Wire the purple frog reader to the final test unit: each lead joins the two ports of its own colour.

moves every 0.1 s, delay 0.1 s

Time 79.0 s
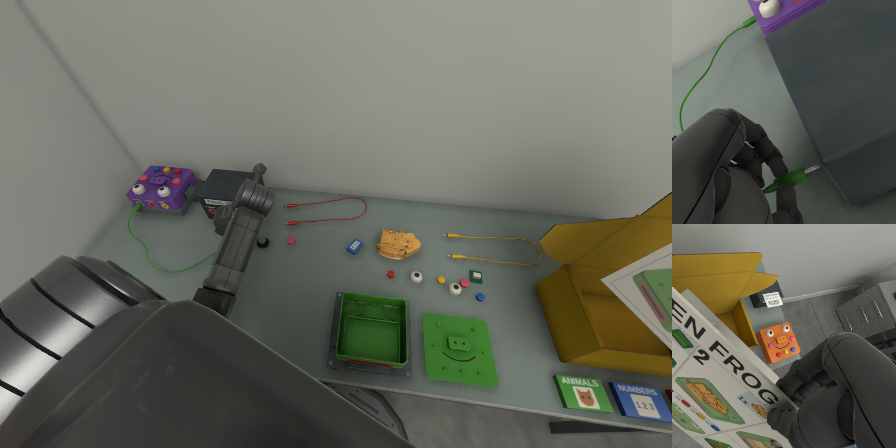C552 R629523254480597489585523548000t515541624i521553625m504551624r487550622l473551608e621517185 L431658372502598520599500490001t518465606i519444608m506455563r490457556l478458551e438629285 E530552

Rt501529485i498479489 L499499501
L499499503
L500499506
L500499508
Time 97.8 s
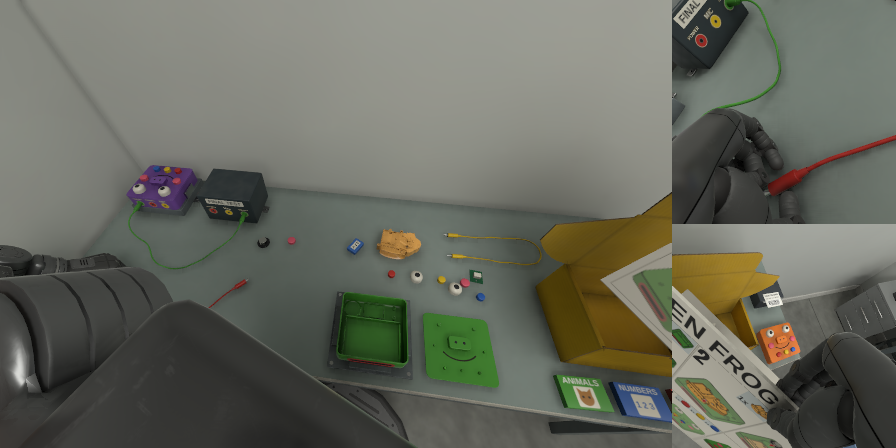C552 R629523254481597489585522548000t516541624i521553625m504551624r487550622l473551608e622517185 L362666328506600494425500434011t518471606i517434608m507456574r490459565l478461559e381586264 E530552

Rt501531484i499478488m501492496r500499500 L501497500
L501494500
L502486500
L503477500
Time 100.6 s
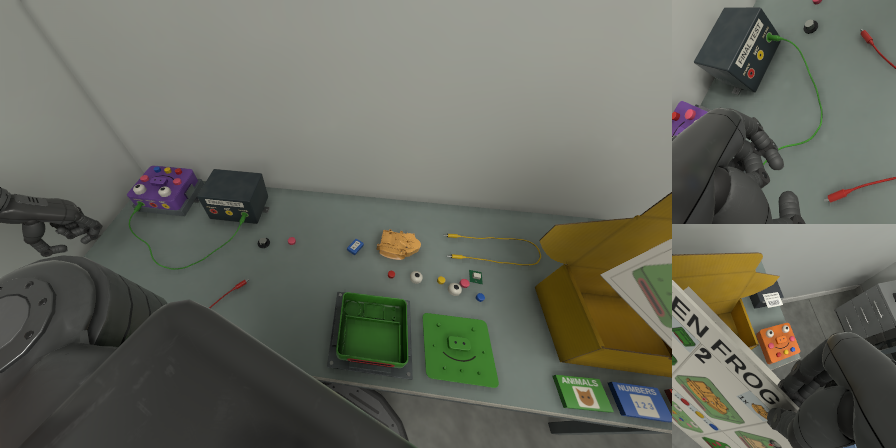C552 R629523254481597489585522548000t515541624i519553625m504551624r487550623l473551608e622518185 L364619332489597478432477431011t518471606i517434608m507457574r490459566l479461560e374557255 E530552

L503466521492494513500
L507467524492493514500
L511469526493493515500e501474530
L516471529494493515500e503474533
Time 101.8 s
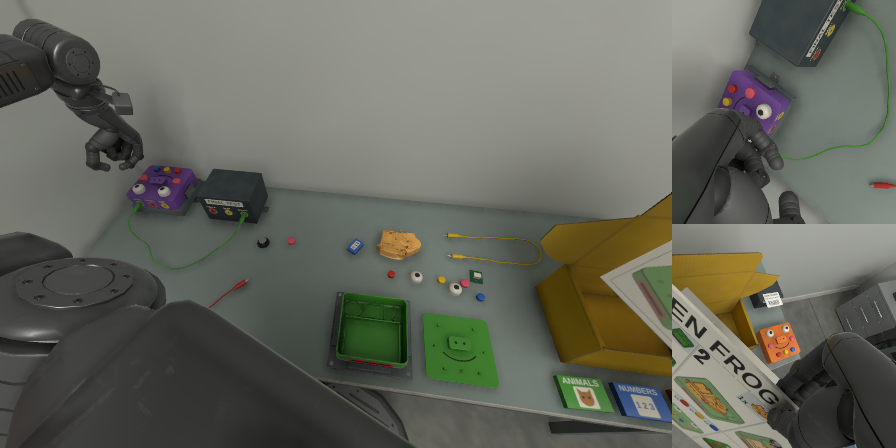C552 R629523254481597489585522548000t515541624i521553625m504552624r487550623l473551608e622517185 L387595362455576454481441421011t518471606i517434608m507457574r490459566l479461560e379535292 E530552

L547518520507487506500e512515532
L546521516508485504500e511520528
L544524512509484502500e511526525
L541526509510482500500e509529519
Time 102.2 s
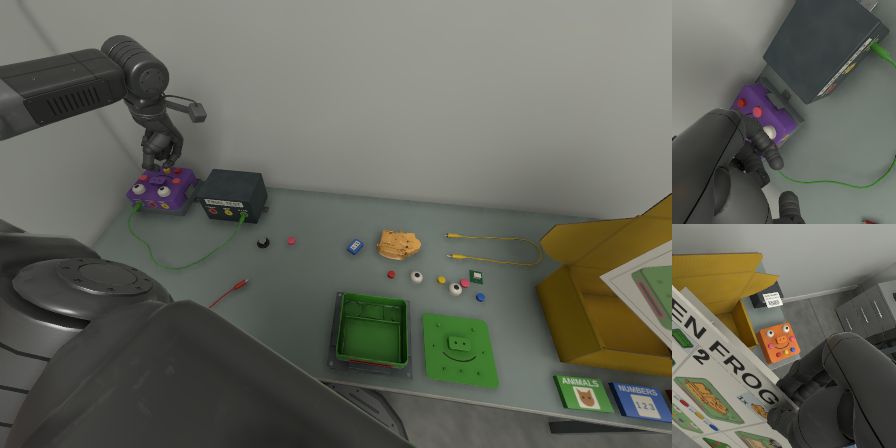C552 R629523254481597489585522548000t515541624i521553625m504552624r487550623l473551608e622518185 L404603369458577453500448415011t518471606i517434608m507457574r490459566l479461560e383541304 E530552

L536527505511481499500e508530515
Re500500501 L531528502512479498500e506531510
L526528498512477497500e504533504
L519527496512475496500e502533499
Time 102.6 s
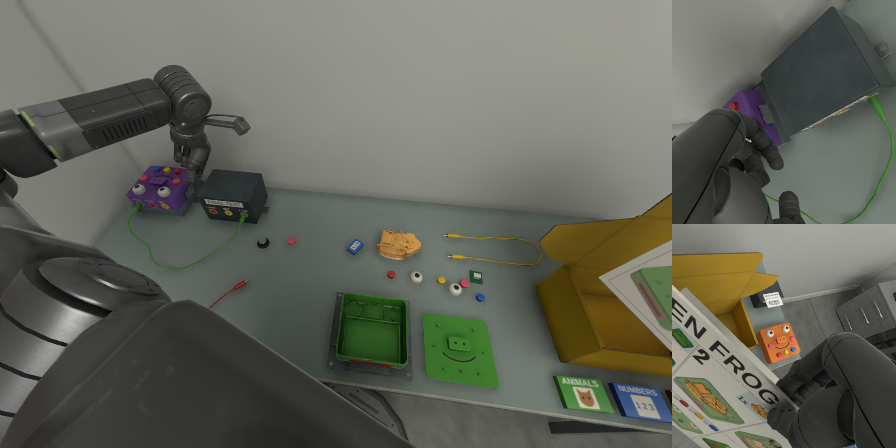C552 R629523254480597489585523548000t515541624i521553625m504552624r487550623l473551608e622518185 L418614371471585455522461411011t518471606i517434608m507457574r490459566l479461560e386553311 E530552

L513525494512474495500e501535494
L506523494512473495500e499534489
L500521492512472496500e497530485
L493518491512471497500e497527483
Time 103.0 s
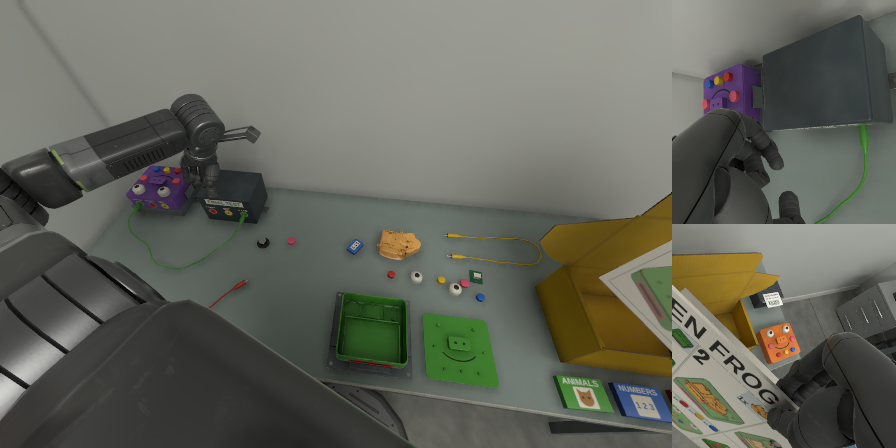C552 R629523254481597489585522548000t515541624i521553625m504552624r487550623l473551608e622517185 L423624369491592463551472418011t518471606i517434608m507457574r490459566l479461560e387566309 E530552

L487515490512471498500
L482513489512471498500
L478510489512471499500e494519475
L474508488512472500500e493514475
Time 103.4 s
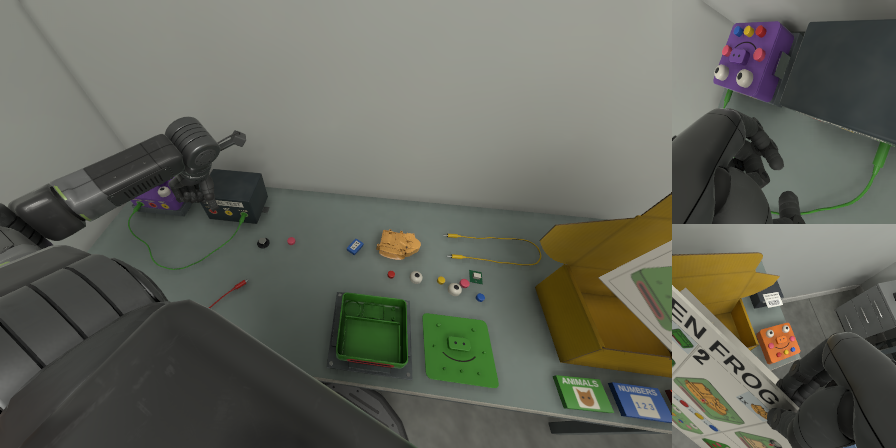C552 R629523254481597489585522548000t515541624i521553625m504552624r487550623l473551608e622518185 L419630366506597478578482440011t518471606i517434608m507457574r490459566l479461560e385576301 E530552

L472505487511473501500e493510475
L470503486511474502500e494509475
Rt501530485i499479489m501492496r501497498 L469500487511476503500e494506476
L470499487510478503500e494504477
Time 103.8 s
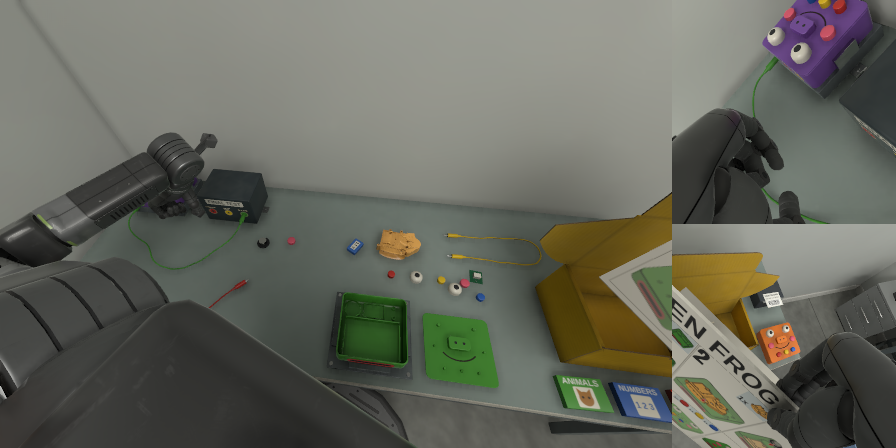C552 R629523254480597489585523548000t515541624i521553625m504552624r487550623l473551608e622518185 L409632362510599494593489466011t518471606i517434608m507457574r490459566l479461560e383581291 E530552

L472497487509480503500e495503479
Rr501496498 L474496488508483503500e496501481
L477496489507485504500e496500484
L480496491506487504500e497499487
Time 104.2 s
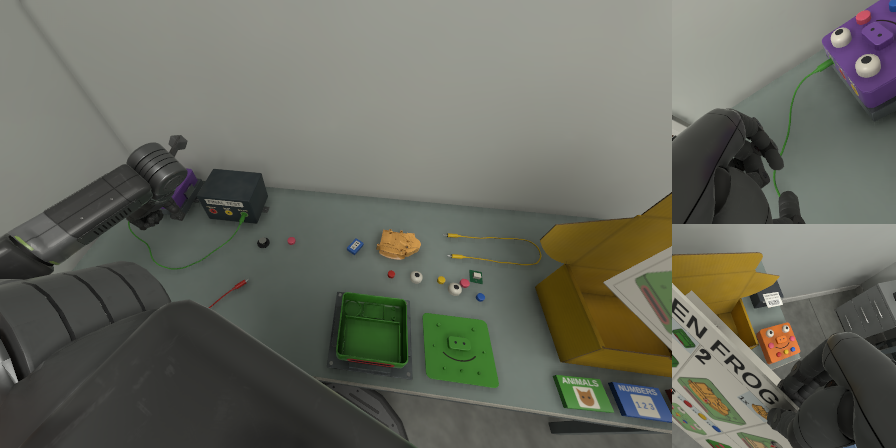C552 R629523254481597489585522548000t515541624i519553625m504551624r488549622l473551608e622518185 L396631357505599511600496494011t518471606i517434608m507457574r490459566l479461560e381582283 E530552

L484496492505489503500e498500489
L487496494504492502500e498499491
L492497496502495502500
L496498498501498501500
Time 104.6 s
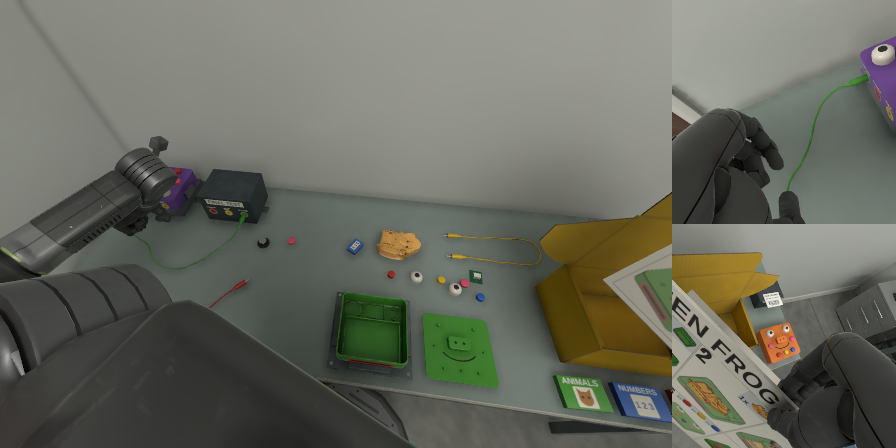C552 R629523254481597489585522548000t515541624i519553625m504551624r488549622l473551608e622518185 L390629354499598518600499507011t518471606i517434608m507457574r490459566l479461560e380582278 E530552

hold
hold
Rm501493496r500498499
hold
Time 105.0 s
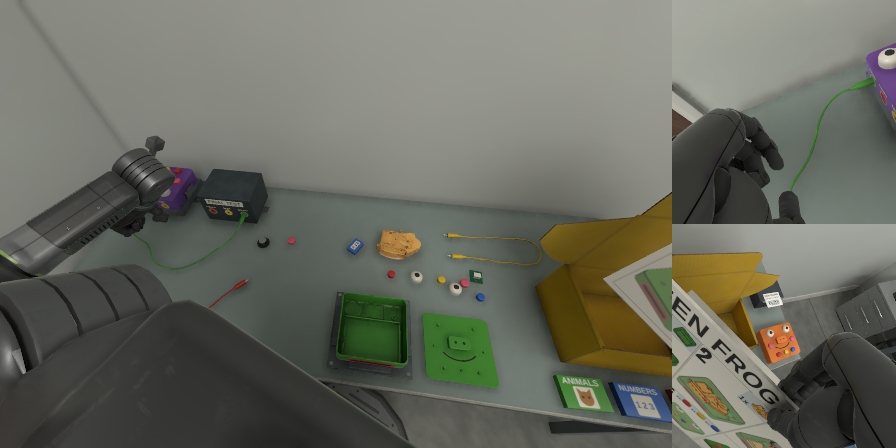C552 R629523254481597489585522548000t515541624i519553625m504551624r488549622l473551608e622517185 L389629354499598518600500508011t518471606i517434608m507457574r490459566l479461560e380582277 E530552

hold
L498503497500498500500
Rm500494497 L495506493500495500500
L489512484500490500500
